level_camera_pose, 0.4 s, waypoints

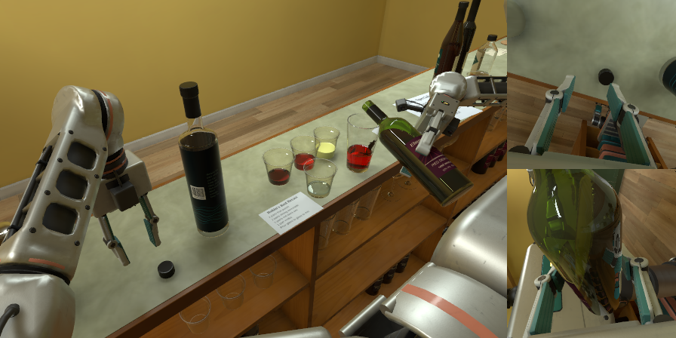R 336 428 603, -57 24 -79, -8 94 34, 72. L -241 463 415, 1 100 -1, 74 0 68, 52. Camera 568, -3 59 81, 100 5 0
R584607401443524421492594534072 L440616354501600499574500568052

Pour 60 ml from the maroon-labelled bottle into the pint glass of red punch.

R585607400442521421495595530062
